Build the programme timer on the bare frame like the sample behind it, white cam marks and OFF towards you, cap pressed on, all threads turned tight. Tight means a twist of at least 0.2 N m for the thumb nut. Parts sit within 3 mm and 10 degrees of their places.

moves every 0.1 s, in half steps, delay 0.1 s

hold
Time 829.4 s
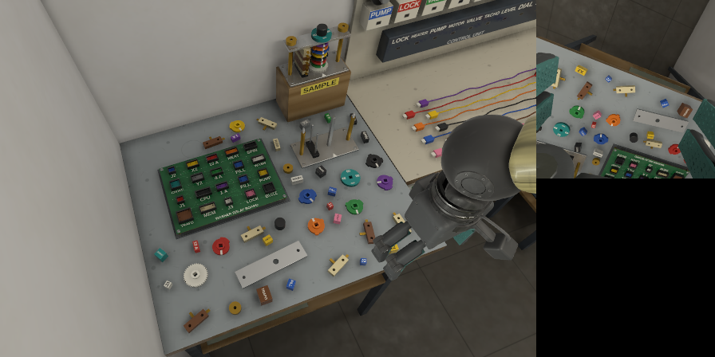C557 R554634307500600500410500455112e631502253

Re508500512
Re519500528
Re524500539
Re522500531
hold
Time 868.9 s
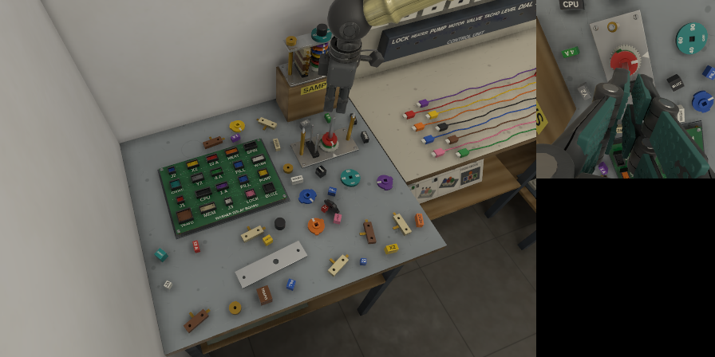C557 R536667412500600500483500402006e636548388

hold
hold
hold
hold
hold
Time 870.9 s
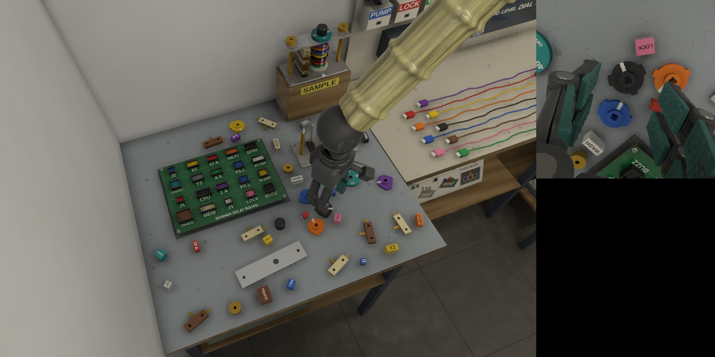C557 R530691364500600500436500423056e600536372

R500500500500500500471
hold
hold
hold
R499504498
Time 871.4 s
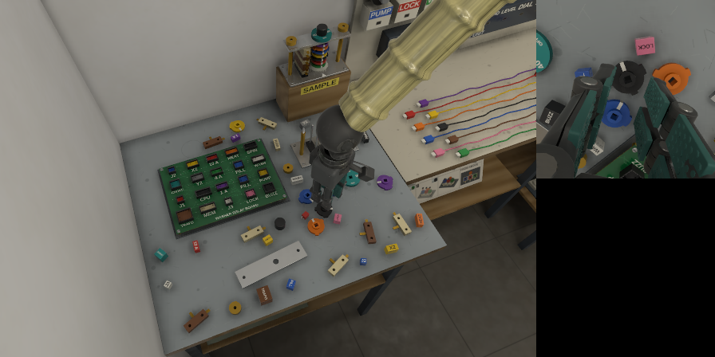C557 R530691364500600500436500423027e600536372

R501524497
R499548496
R498556497e459530504
R499550498e465528505
R500528500e480516502
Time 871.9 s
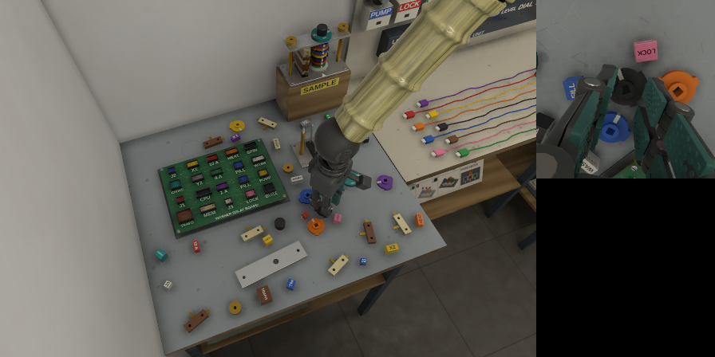C557 R529701364501600500436500423027e591542373

R500508500
hold
R502500499500500500482
hold
hold
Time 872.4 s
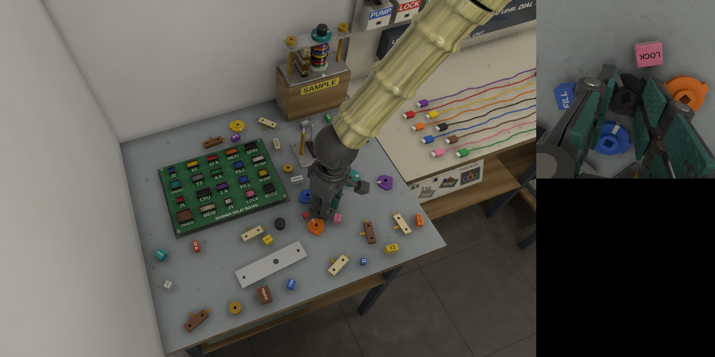C557 R530703364500600500436500423015e591543373

hold
R498500501
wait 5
R502500499
hold
hold
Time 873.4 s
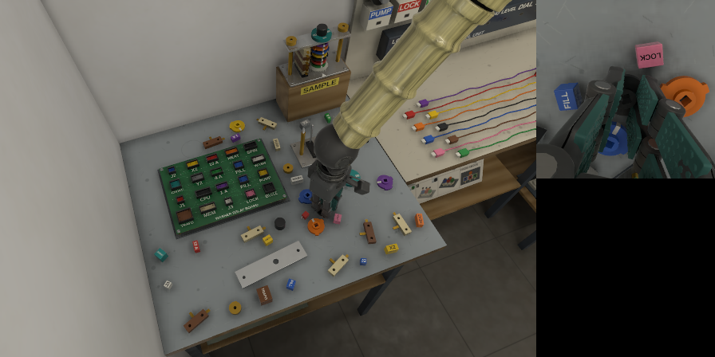C557 R530703364500600500436500423015e591543373

hold
R500478500
R500450500
R500426500e554462497
R501416504500504500500e564460497
R505416528500520500500e568462497
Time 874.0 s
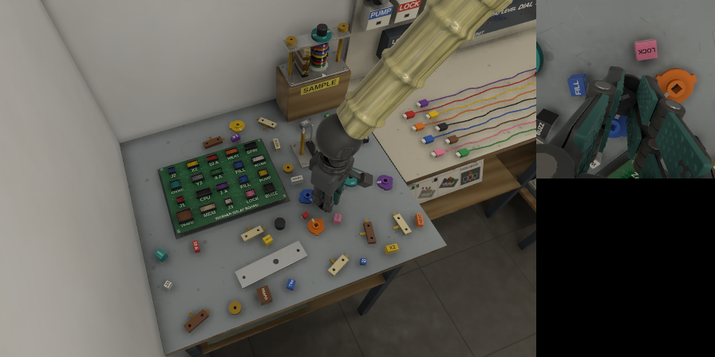C557 R530688364500600500435500424015e601535372

R509422555500540500500e567468495
R510428581500556500500e561474497
R511436597499566498500e550478495
R513444603499570498500e536482492
R515452606502574499500e523486491
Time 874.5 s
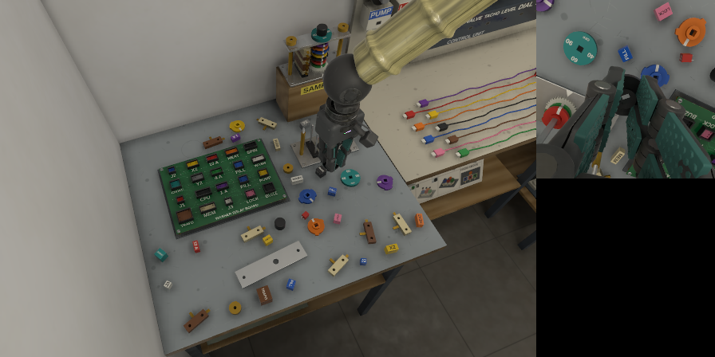C557 R533671384500600499408500462015e617528371

R513458607503574498500e512488492
R514470605502572499500e499494496
R509492584503558501500e488502501
R507516556503538501500
R504538527502520499500
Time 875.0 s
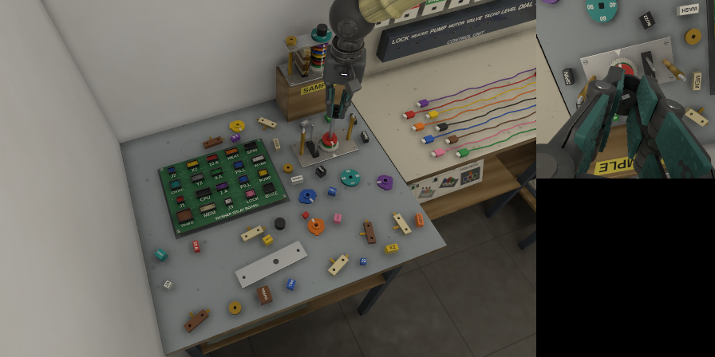C557 R536664411500600500403500526015e617528371

R500550507
R500544500
R501532497
R501514497
hold
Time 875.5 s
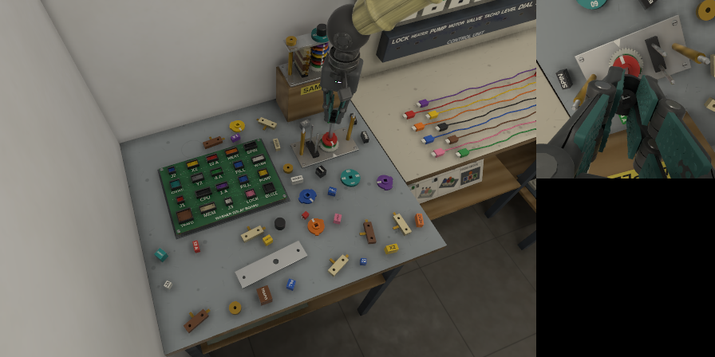C557 R537674412500600500404500528015e612532373

hold
hold
R499522498e494514509
R499546498e484526516
R500568500e472536519
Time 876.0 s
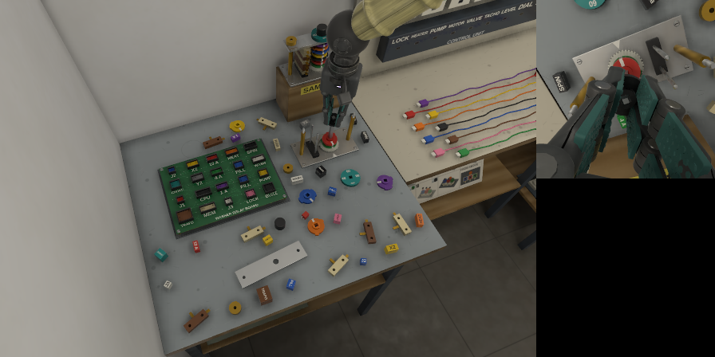C557 R536679412500600500404500528015e610535375

R500576500e469540522
R500560500e474532515
R501538497e483520507
R501518497e491510504
hold
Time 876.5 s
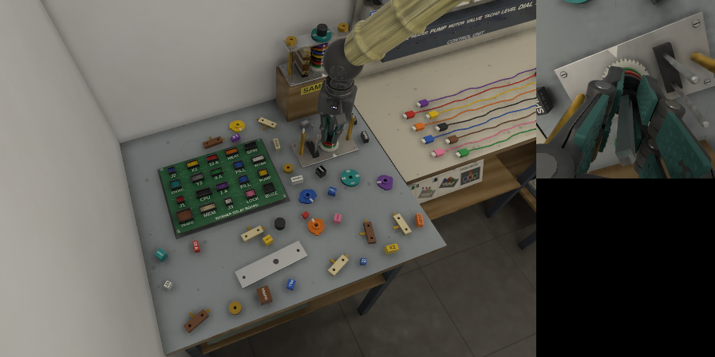C557 R536693412500600500404500528015e604543379

hold
hold
R500498500500500500511
hold
hold
hold
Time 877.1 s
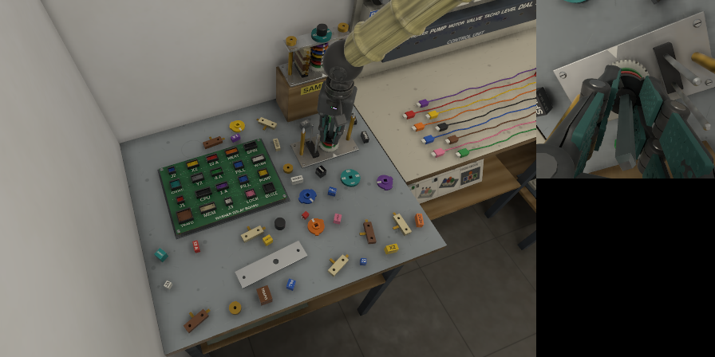C557 R537693412500600500404500528026e605543379

hold
hold
R499472498
R499442498
R499412498e538454478
R497402499500498500530e545454477
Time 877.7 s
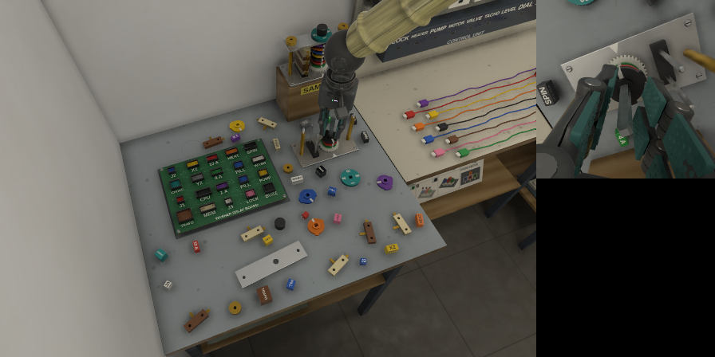C557 R536679412500600500404500528026e609536376

R476418507500492500500e524474486
R448448516499482498500e496502501
R412480527499468498500e461536517
R385504534500460500500e435562525
R374520536500456500500e422578527
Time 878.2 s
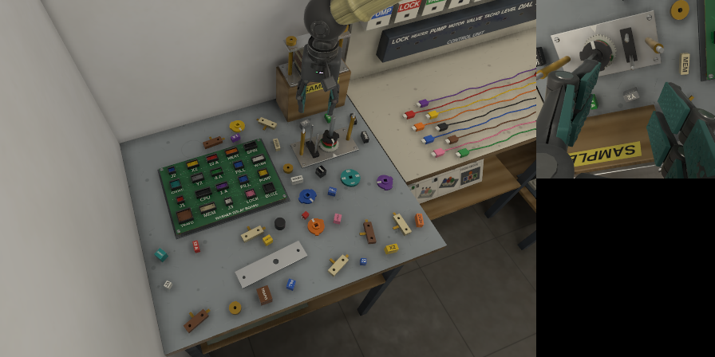C557 R515670418501600500400501502056e605540377

R373530534500454500500e415586525
R377540534501456502500e413594521
R379546532501456502500e413600514
R383556532501458502500
R394562529502462503500
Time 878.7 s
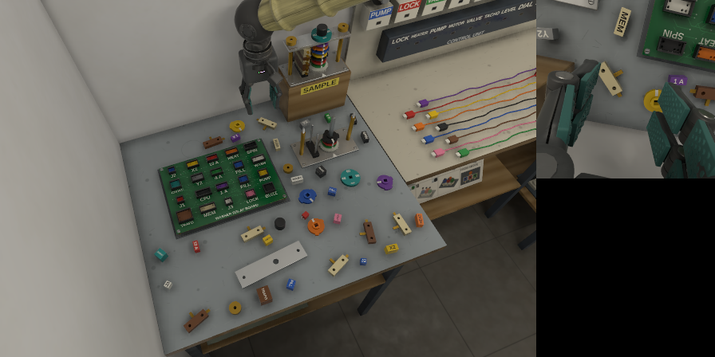C557 R485680427501600499406501465056e580567381

R424562521502472503500
R459550511501484502500
R483528504
hold
hold
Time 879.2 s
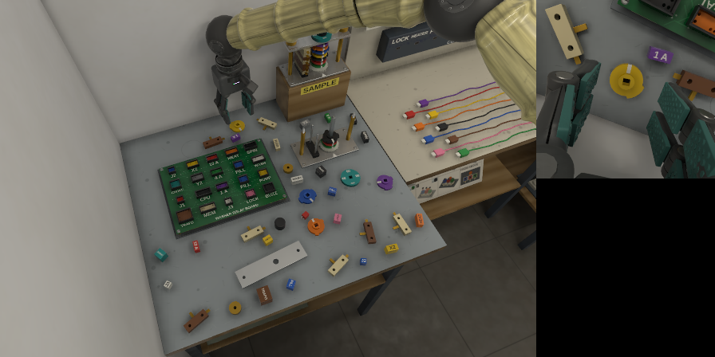C557 R474690430501600500412501452056e570581380

R500500500501500502500
hold
R500504500500500500471
R499524498
R499548498
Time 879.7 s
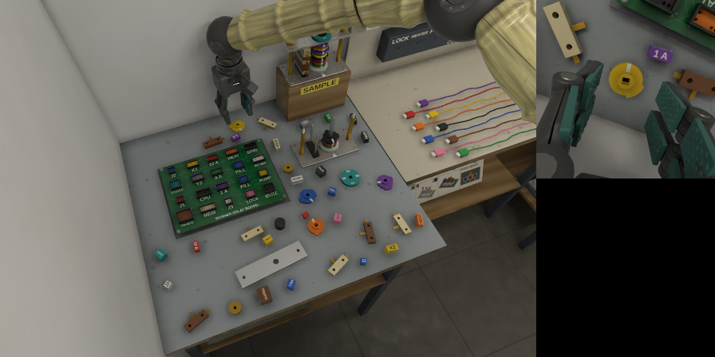C557 R474693430500600500412500452030e569582381

R498558501e493540505
R499548503
R501528502
hold
R501502497
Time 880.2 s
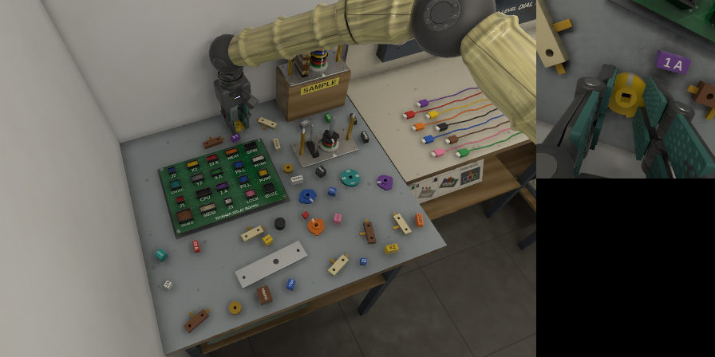C557 R474702430500600500412500452027e568589381

R501502497500500500482
hold
hold
hold
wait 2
R500478500
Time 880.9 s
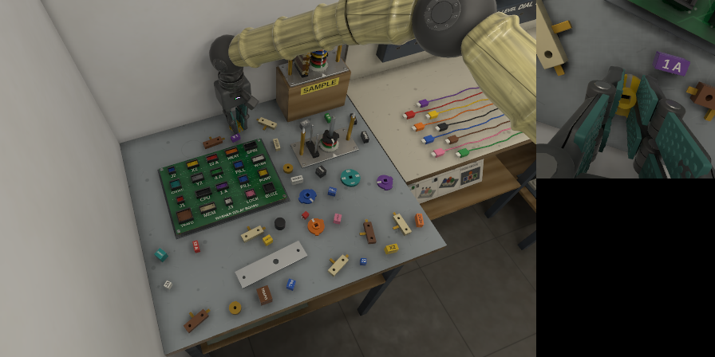C557 R474703430500600500412500452015e568589381

R500450500
R500424500
R506414498e523446499
R534416489500504500500e547426504
R564424480500508500500e568410507
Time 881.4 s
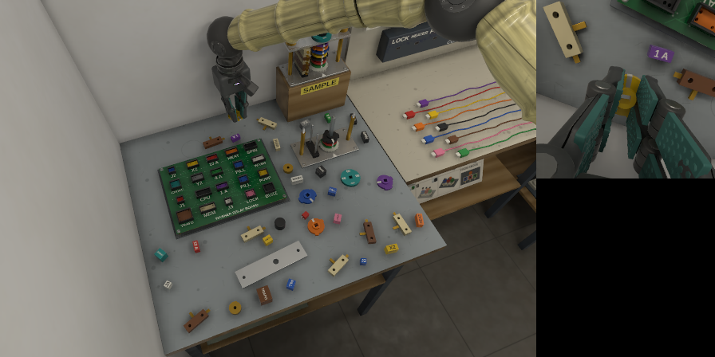C557 R475686430500600500412500453015e574575381

R589430475499510498500e583406508
R600440470499510498500
R605448469499510498500
R609454468499512498500
R611458467499512498500e600430494
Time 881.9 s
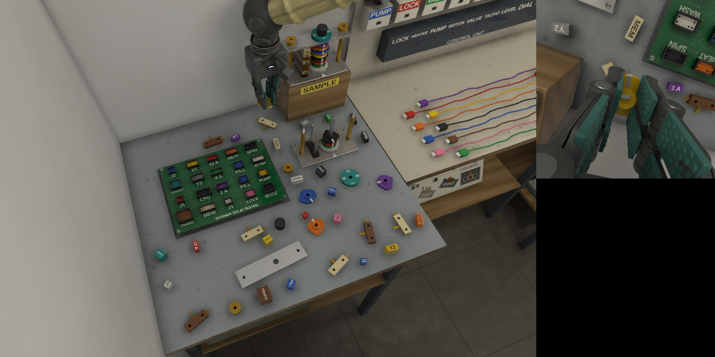C557 R501670422499600501408500461015e599549381

R613462466499512498500
R614470468497512499500
R609478468498512497500e590452486
R587500474498510497500
R559524484499508498500
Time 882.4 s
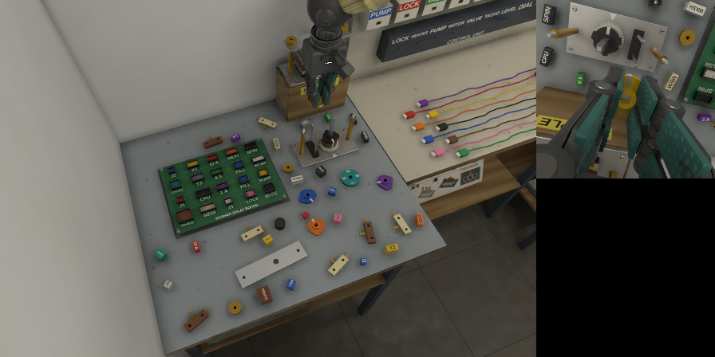C557 R533662413499600500404499472015e624535378

R529548492
R508556497
R499546498
R499530498
R502512499
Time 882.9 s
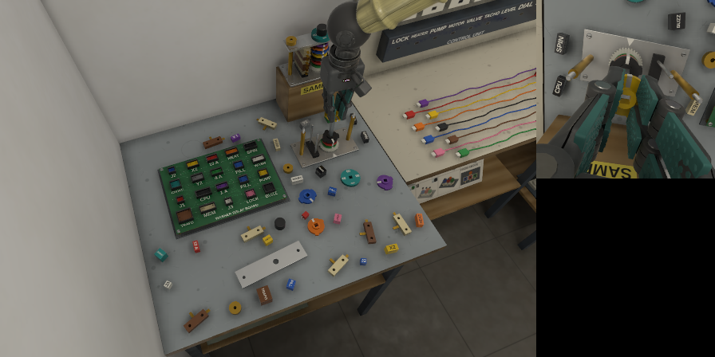C557 R536674412500600500403500474015e621538380

hold
hold
R500518500e496514508
R500540500e487524514
R500558500e476528514
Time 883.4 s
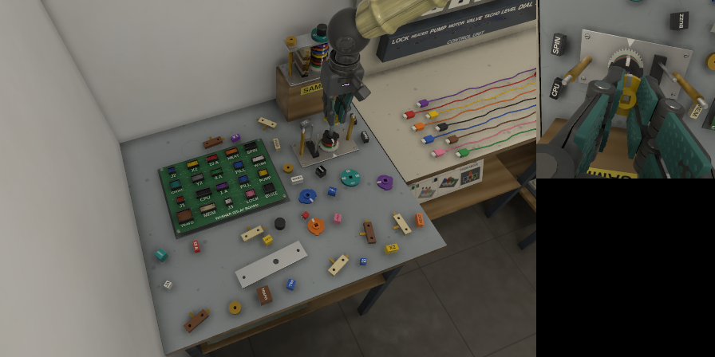C557 R537677412500600500403500474015e620541382

R500564500e471530515
R501552497e477528513
R501532497
R500514500
hold
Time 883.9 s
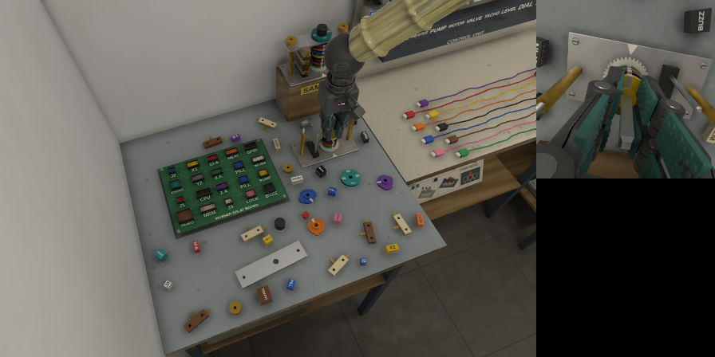C557 R536690412500600500403500474015e615546384

hold
R500500500500500500511
hold
hold
hold
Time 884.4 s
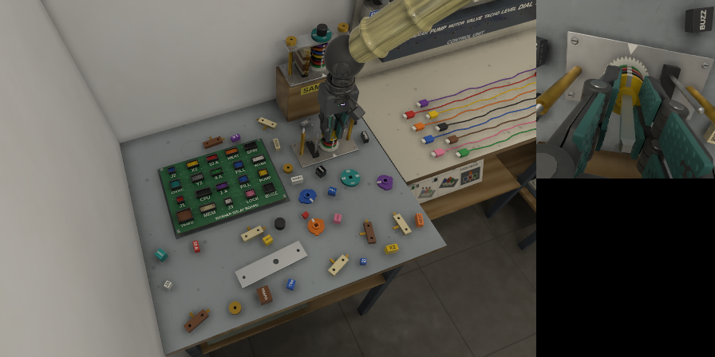C557 R536690412500600500403500474026e615547384

hold
hold
R501478497
R499450498
R499422498e532464483
R497410495500498500530e538462481
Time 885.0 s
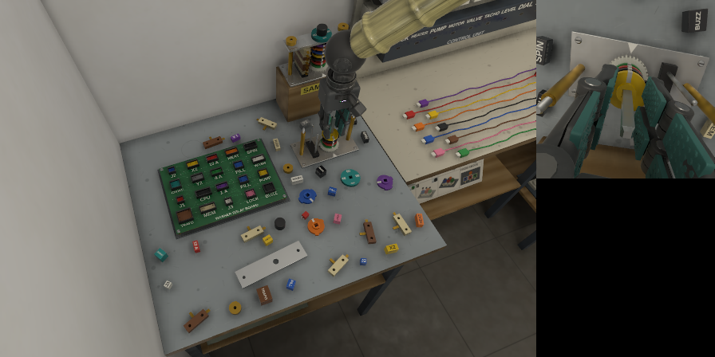C557 R537681412500600500403500474026e619541382

R492426481499490498500e525466480
R483456461499482498500e506476484
R468494430500468500500e485488489
R460522406500456500500e464500493
R458540397500452500500e449508496
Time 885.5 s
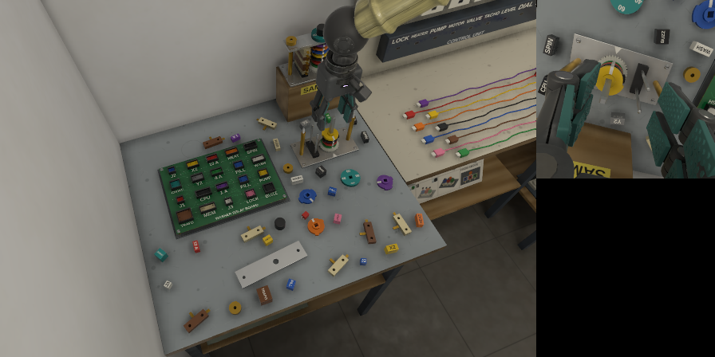C557 R532671400500600500410500456056e618536378

R460550399500452500500e442514497
R461560405500456500500e436522498
R466562416498460501500
R476554441497472499500
R486542466498484501500
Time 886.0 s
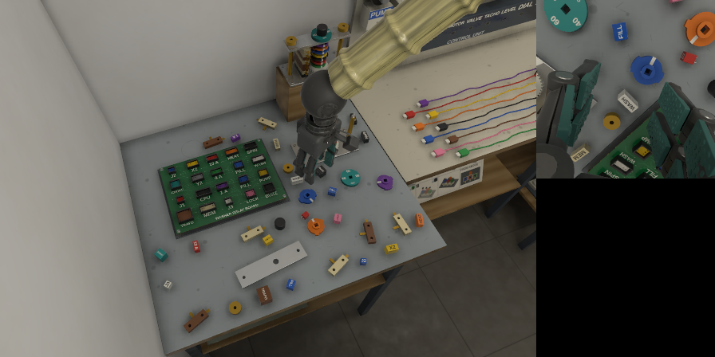C557 R521688374501600500437501422056e601541377

R494522485
hold
R500498500500500500500
hold
R500504500500500500471
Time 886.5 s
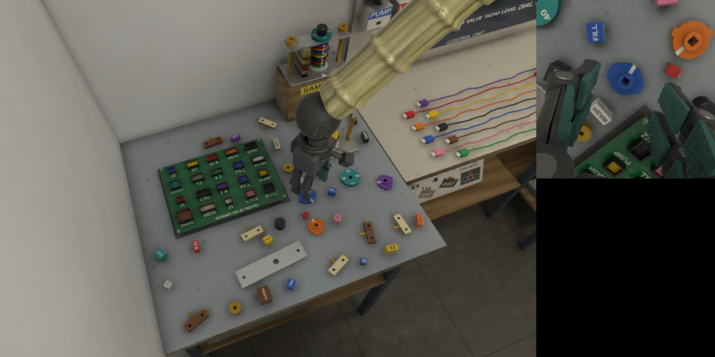C557 R520691373500600500439500421056e599543377

R500526500
R498548501e473528507
R497556499e470534509
R500550500e473528507
R500528500e482516503
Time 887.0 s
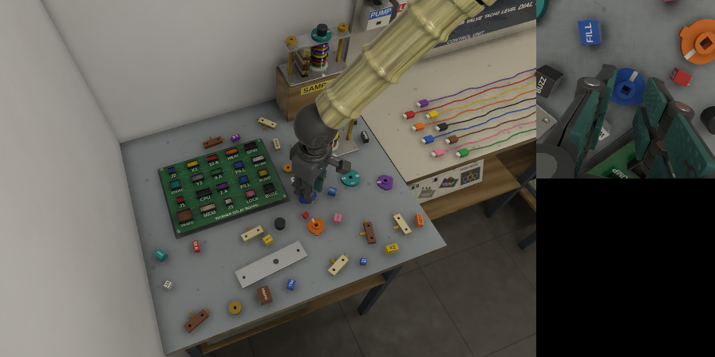C557 R520702373500600500439500421027e592549378

hold
R502502499500500500490
R500502500500500500482
R500502500
hold
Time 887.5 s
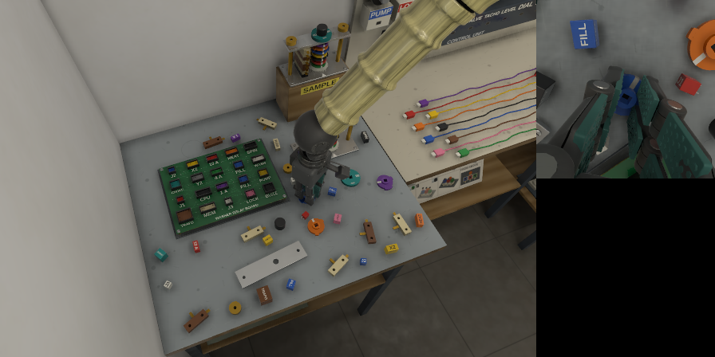C557 R520703373500600500439500421015e592550378

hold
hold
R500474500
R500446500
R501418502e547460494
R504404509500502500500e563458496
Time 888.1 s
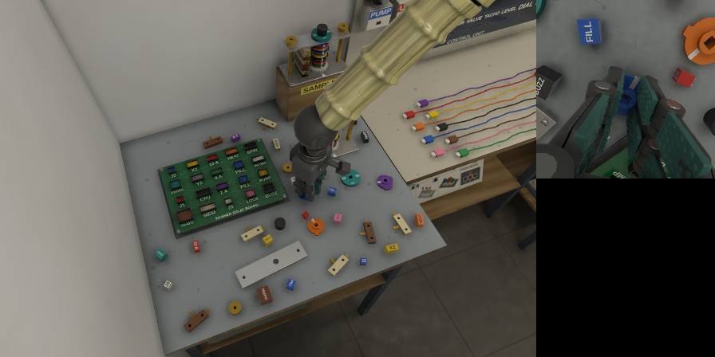C557 R520695373500600500439500421015e598543377

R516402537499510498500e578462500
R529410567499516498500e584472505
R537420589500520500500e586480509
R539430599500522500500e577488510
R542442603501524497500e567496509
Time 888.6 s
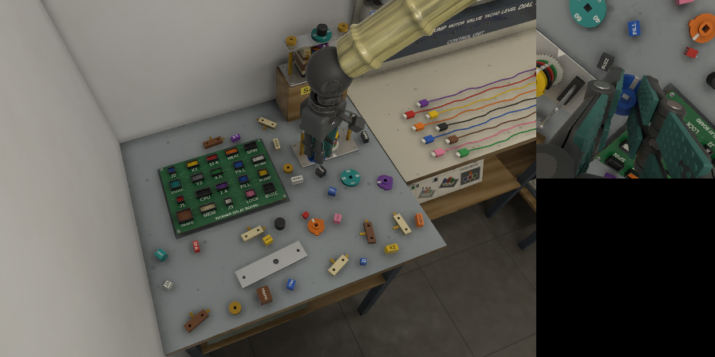C557 R528669392499600500428499431015e621536378

R543452604502524499500e557502509
R537480589502520499500e538508510
R528508566502516499500e516516513
R514540534
R501558509
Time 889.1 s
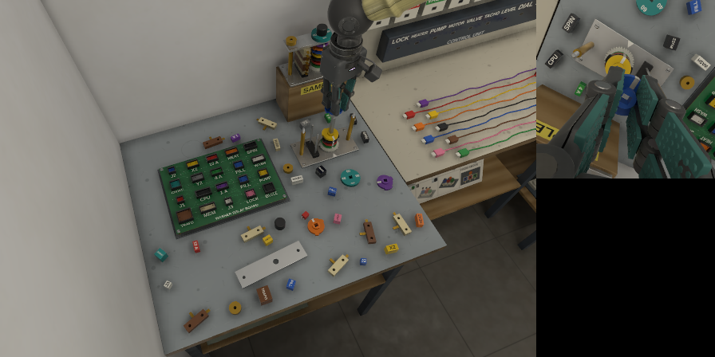C557 R537665412500600500417500444015e629540382

R497550499
R499532498
R501516497
hold
R500500500
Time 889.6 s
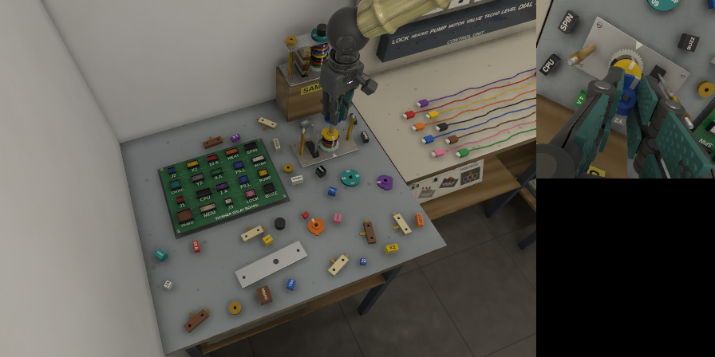C557 R536675412500600500418500443015e626542384

hold
R500500500
R500514500
R500532500e491518511
R500548500
